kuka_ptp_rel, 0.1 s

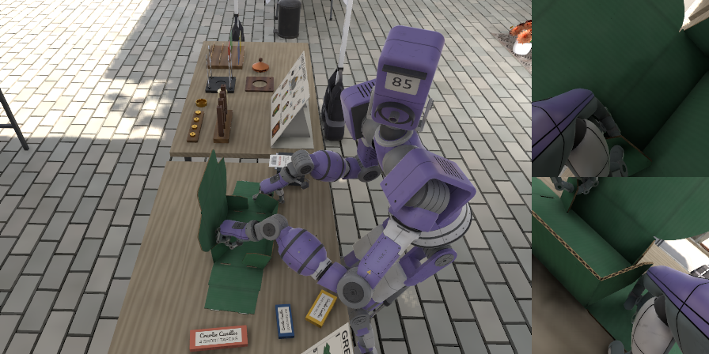R joints 9 13 -3 132 4 -73 12, 396 -198 0, 9 -1 -100, 100 -1 9, 28, tips 16 17 107, 16 77 107, 6 43 75, -10 40 66. L joints 54 19 -46 100 5 -52 21, 577 4 45, 41 -2 -91, -78 50 -37, 0, tips 14 -39 106, 19 -54 109, 6 -46 63, -10 -43 56. Torso joints 429. Base. Camera 574 856 1108, -12 -73 -67, -99 14 1

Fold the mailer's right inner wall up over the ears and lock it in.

R: PTP_REL {A1 1.30, A2 0.73, A3 0.41, A4 -1.18, A5 1.51, A6 -0.02, A7 -0.57}
R: GRIP(27.8)
L: PTP_REL {A1 0.02, A2 -0.01, A3 0.00, A4 -0.05, A5 0.02, A6 0.02, A7 -0.01}
